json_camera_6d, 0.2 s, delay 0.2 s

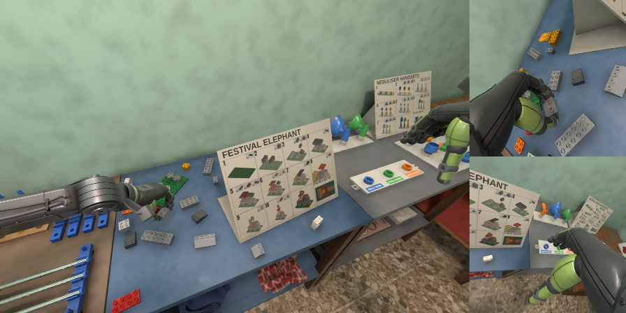R 371 -2 373, 0 77 64, 16 -63 76, 96, tips 15 -12 123, 21 106 124, 4 106 125, -13 107 122, -28 104 102. L -220 169 583, 0 76 65, -42 59 -68, 27, tips 15 -26 124, 23 -67 125, 6 -68 125, -10 -43 55, -22 -42 51. Base. Camera 597, -1 -76 -65
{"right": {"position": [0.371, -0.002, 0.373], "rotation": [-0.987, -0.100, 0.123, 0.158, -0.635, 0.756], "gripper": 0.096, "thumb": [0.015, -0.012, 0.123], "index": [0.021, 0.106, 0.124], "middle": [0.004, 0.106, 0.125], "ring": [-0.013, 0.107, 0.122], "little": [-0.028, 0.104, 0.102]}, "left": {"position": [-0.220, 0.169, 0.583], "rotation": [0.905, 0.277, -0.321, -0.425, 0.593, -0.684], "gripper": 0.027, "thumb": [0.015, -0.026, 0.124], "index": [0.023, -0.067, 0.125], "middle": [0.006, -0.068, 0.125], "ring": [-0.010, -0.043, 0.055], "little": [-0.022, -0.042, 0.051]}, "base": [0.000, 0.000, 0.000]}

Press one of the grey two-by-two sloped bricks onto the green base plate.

{"right": {"position": [0.366, -0.002, 0.370], "rotation": [-0.987, -0.094, 0.127, 0.158, -0.639, 0.753], "gripper": 0.096, "thumb": [0.015, -0.012, 0.123], "index": [0.021, 0.106, 0.124], "middle": [0.004, 0.106, 0.125], "ring": [-0.013, 0.107, 0.122], "little": [-0.028, 0.104, 0.102]}, "left": {"position": [-0.225, 0.170, 0.582], "rotation": [0.905, 0.273, -0.326, -0.425, 0.593, -0.684], "gripper": 0.012, "thumb": [0.016, -0.039, 0.121], "index": [0.023, -0.061, 0.124], "middle": [0.006, -0.062, 0.123], "ring": [-0.010, -0.044, 0.055], "little": [-0.022, -0.042, 0.051]}, "base": [-0.002, 0.002, 0.000]}
